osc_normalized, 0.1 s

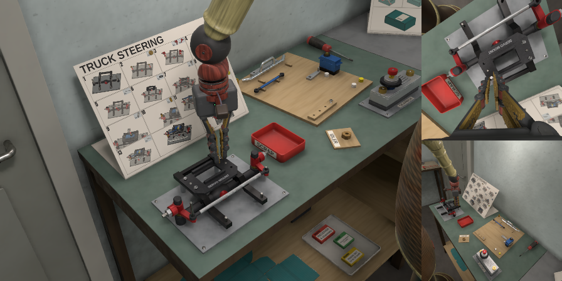R 499 341 957, 0 0 -100, 35 94 0, 8. Base. Camera -200 773 1621, 68 -40 -61, -55 -83 -7

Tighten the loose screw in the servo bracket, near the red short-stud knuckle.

[0.005, 0.010, -0.001, -0.001, 0.000, 0.259, 0.81, 0.000, 0.000, 0.000]
